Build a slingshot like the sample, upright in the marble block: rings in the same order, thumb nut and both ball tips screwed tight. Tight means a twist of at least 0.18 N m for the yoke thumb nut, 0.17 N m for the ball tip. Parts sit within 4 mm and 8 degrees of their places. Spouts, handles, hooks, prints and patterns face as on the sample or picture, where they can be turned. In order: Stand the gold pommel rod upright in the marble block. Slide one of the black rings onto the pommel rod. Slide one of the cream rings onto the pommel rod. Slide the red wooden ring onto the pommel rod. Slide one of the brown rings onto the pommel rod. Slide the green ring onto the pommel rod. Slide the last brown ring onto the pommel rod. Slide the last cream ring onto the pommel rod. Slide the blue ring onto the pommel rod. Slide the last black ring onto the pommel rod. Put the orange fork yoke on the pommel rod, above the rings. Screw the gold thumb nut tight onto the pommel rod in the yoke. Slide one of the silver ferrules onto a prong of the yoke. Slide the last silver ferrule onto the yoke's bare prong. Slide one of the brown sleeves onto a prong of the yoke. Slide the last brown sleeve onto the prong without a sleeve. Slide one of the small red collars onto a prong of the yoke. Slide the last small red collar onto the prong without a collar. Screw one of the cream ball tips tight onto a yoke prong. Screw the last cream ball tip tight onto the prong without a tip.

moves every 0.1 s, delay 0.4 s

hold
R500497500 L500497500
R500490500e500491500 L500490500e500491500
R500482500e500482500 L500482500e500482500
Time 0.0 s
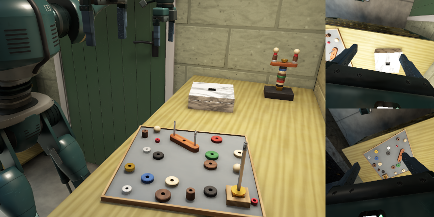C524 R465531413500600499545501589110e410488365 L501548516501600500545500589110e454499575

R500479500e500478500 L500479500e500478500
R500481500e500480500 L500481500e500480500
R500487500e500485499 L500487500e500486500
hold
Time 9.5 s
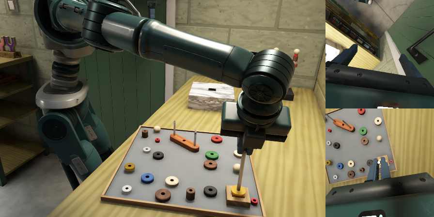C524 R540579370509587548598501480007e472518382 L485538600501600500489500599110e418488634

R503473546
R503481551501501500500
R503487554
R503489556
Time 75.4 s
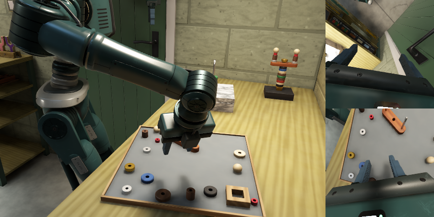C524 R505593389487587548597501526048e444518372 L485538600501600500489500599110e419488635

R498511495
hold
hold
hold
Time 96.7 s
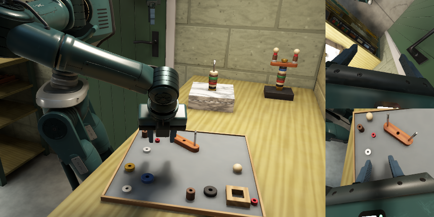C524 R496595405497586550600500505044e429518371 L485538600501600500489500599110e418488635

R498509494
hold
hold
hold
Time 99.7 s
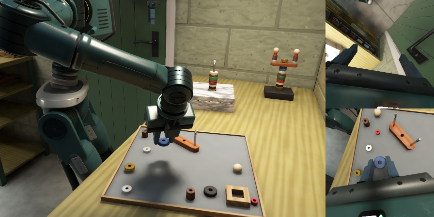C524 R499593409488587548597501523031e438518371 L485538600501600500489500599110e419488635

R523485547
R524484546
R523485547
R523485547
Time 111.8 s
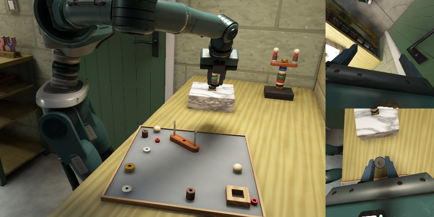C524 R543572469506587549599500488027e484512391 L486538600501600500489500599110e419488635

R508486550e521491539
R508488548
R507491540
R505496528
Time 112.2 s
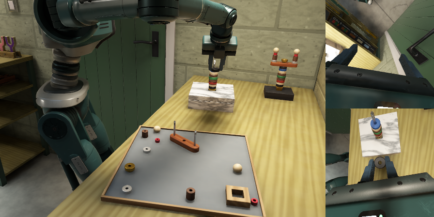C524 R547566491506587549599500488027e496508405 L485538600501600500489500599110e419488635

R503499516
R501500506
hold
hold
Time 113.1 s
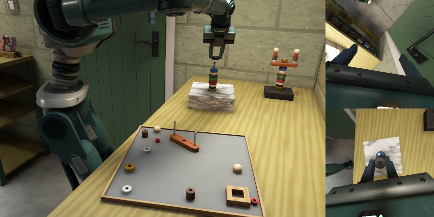C524 R551562512506587549599500488027e505505425 L485538600501600500489500599110e418488635

hold
R501501508
R502502515
R501502515
R501503510
R501505505
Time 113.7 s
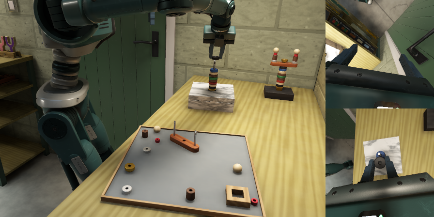C524 R551562512506587549599500488027e505505425 L485538600501600500489500599110e418488635

R501507501
R500505500
hold
hold
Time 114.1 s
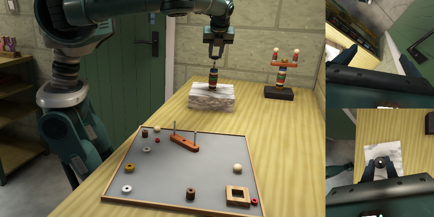C524 R552563518506587549599500488027e506506430 L485538600501600500489500599110e418488635

R500505499504500499500
R500511498507500499500
R500514498
R500513500
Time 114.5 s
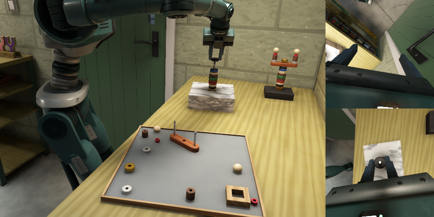C524 R552564518506587549599500488027e507507430 L485538600501600500489500599110e418488635

R500514501497500500500
R500514501494500501500
R500509501495500501500
R500503501498500500500
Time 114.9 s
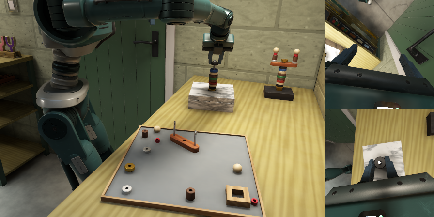C524 R552569517507584554599500488027e506511427 L486538600501600500489500599110e418488635

hold
hold
R500501500500500500511
hold
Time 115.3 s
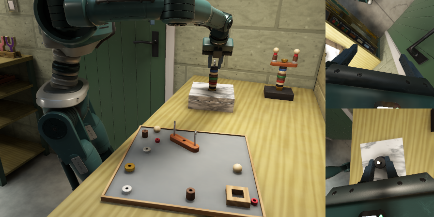C524 R552573518506587549599500488027e507512430 L485538600501600500489500599110e418488635

hold
R500500500
hold
hold
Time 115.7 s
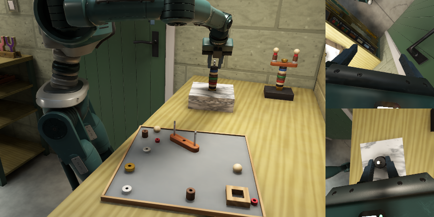C524 R552573518506587549599500488034e507511431 L485538600501600500489500599110e418488635

R499492494500498500500
R498484486500496500500
R497486471500493500500
R494495459500490500500e490499469
R493503452500488500500
R492507451500488500500
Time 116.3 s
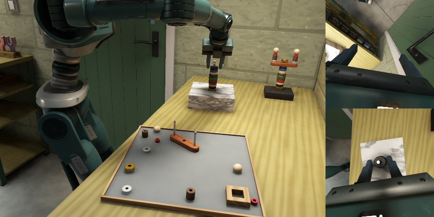C524 R552572517505587549599500489038e507511430 L486538600501600500489500599110e418488635

R491510450499488501500
R489510451499487500500
R487510451500487500500
R485510452500487501500
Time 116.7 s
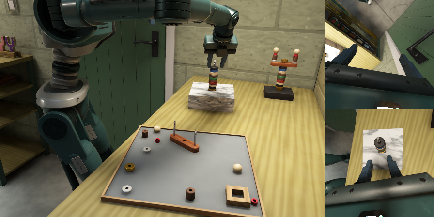C524 R549569501499587550600499503038e503511417 L485538600501600500489500599110e418488635

R483510453500487500500
R481510454500487500500e481502476
R479510454499487500500e479500477
R477509455499487500500e479502479
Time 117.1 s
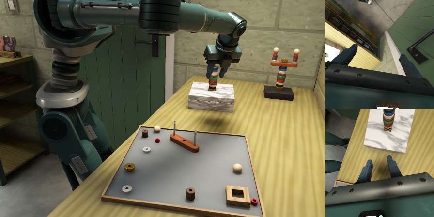C524 R544573480490587548598500522038e495515404 L485538600501600500489500599110e418488635

R475510456500487501500e477503479
R473510457500487501500
R472510459500488500500
R471512460500488500500
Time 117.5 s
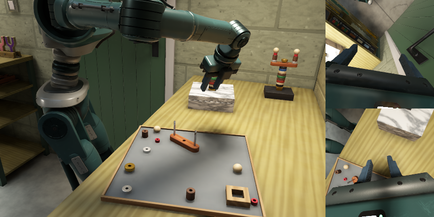C524 R536577460480587545592500540038e486516393 L485538600501600500489500599110e419488635

R474515463499489500500
R478518469499490500500
R485518480500494501500
R492516490500497501500
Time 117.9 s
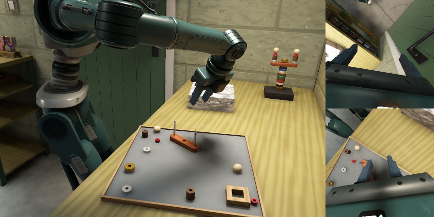C524 R524582441472587541582500557038e475518384 L486538600501600500489500599110e418488635

R498509496
R500503499
hold
hold
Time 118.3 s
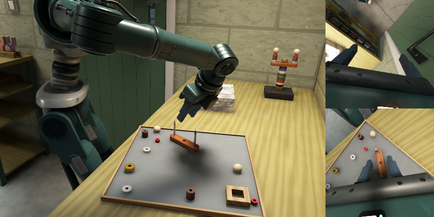C524 R514589428466587537574500567038e467519380 L485538600501600500489500599110e418488635

hold
hold
hold
R501499501
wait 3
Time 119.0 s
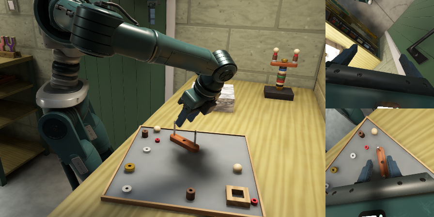C524 R513591427466587536573500568038e467520380 L485538600501600500489500599110e418488635

R500511500
R500523500
R500530500
R500532500e509507506
R499527500e507506505
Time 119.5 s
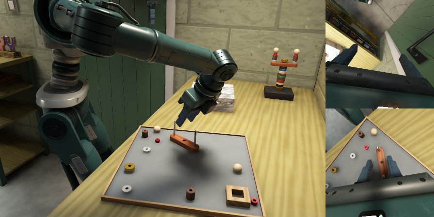C524 R514591428466587536573500568038e467520380 L485538600501600500489500599110e418488635

R500520500e506504504
R500511500
hold
hold
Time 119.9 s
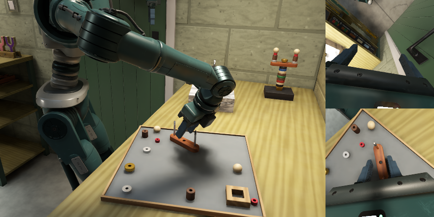C524 R514602428465586536573501568038e471523382 L486538600501600500489500599110e418488635

hold
hold
R500500500500500500461
hold
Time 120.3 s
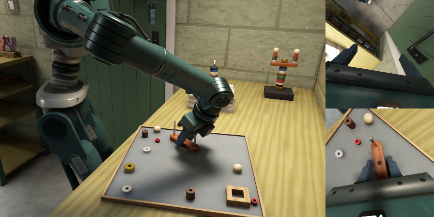C524 R514608428466586537573500568038e472524383 L485538600501600500489500599110e418488635

hold
hold
R500498500
R502489505500501500500
R504479512500503500500
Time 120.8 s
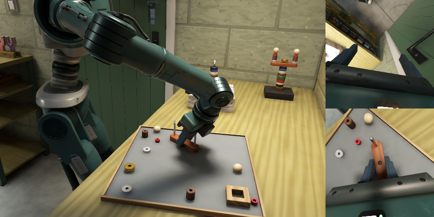C524 R514608428466587536573500568027e472524383 L485538600501600500489500599110e418488635

R509472524500507500500
R513470536500510500500
R515470544500512500500
R516473546500513500500
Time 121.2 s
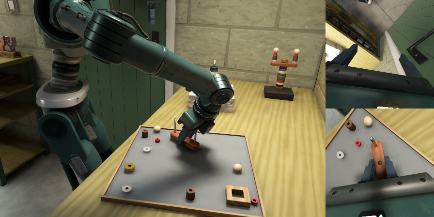C524 R514605429466587537574500567027e472524383 L486538600501600500489500599110e418488635

R517475547501514500500
R517476547501514500500
R516477548500515500500e520490516
R516477548500514500500
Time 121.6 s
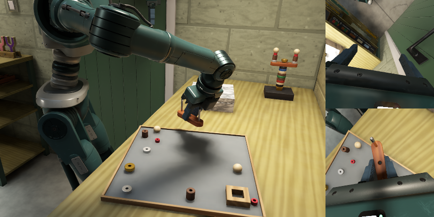C524 R520592445472587541584501555027e475521384 L486538600501600500489500599110e418488635

R517477548500514500500
R517477548500514500500
R517477547501514499500
R517477547501514499500
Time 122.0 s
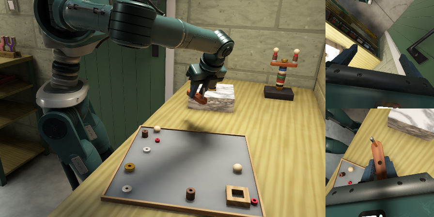C524 R527582465482587546593500536027e483518390 L486538600501600500489500599110e419488635

R517477547500514500500e521483532
R517477547500514500500
R516479546500514500500
R514482542501513500500
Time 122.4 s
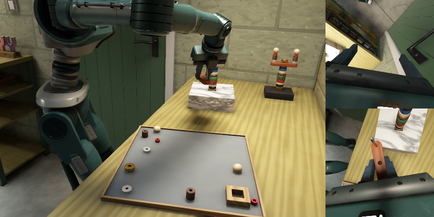C524 R535572486492587549599500516027e492514400 L485538600501600500489500599110e419487635

R511488532501510500500
R508494521500506500500
R504498510500503499500
hold
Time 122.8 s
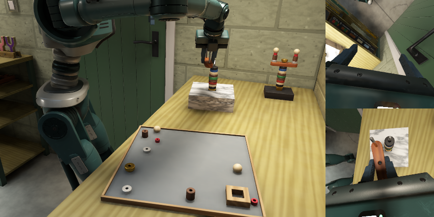C524 R543563506502587549600500495027e501507415 L485538600501600500489500599110e419487635

hold
hold
hold
hold
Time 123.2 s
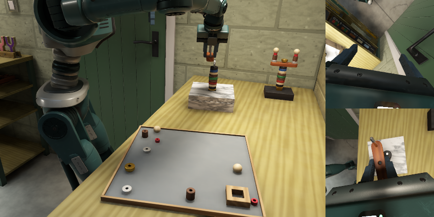C524 R545561514507587549599499487027e504505423 L486538600501600500489500599110e419487635

R508501506
R516502511
R516502512
R511503508
R505504504
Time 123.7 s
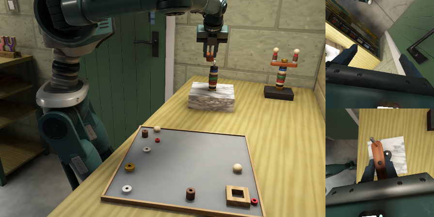C524 R546561514507587549599499487027e504505423 L485538600501600500489500599110e419488635

R501506501
hold
R500502499
hold
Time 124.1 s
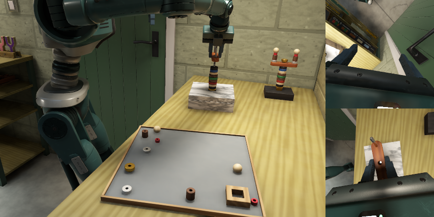C524 R552562518507587549599499487027e506507430 L486538600501600500489500599110e419488635

hold
R500505499502500500500
R500511499505500500500
R500513499
R499512499
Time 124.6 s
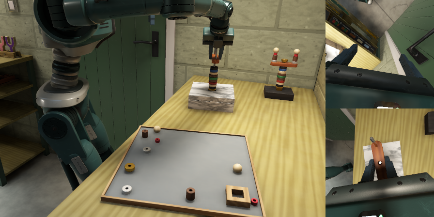C524 R552564518507587549599499487027e507508430 L485538600501600500489500599110e419488635

R499509501497500500500
R500505501495500500500
R501501501
hold
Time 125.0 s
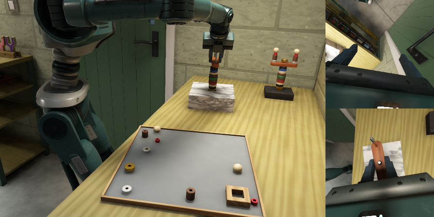C524 R552567518507585553599500487027e506511428 L486538600501600500489500599110e419488635

hold
hold
R500501500500501500511
hold
